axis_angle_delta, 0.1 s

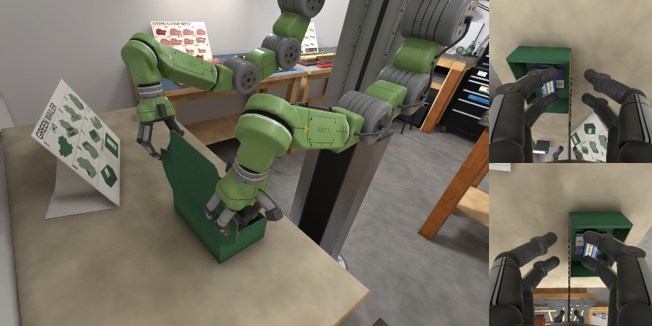R 581 -169 197, -3 26 -97, -100 -3 2, 32, tips 18 -24 146, 18 24 147, -18 23 147, -18 -24 147. L 584 139 197, -2 -26 -97, 100 -1 -2, 32, tips 19 24 147, 18 -24 147, -18 -24 147, -18 24 147. Base. Camera 856 446 611, -57 -60 -56, -76 64 9

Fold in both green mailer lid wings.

right position: 0.0 0.4 -1.1; rotation: -0.32 -0.89 -0.33 0.1; gripper: 3.2; thumb: 0.0 0.0 0.1; index: 0.0 0.0 0.0; middle: 0.0 0.0 0.0; ring: 0.0 0.0 0.0
left position: 0.0 -0.3 -1.2; rotation: -0.08 -0.98 0.20 0.1; gripper: 3.2; index: 0.0 0.0 0.0; middle: 0.0 0.0 0.0; ring: 0.0 0.0 0.0
base: 0.0 0.0 0.0
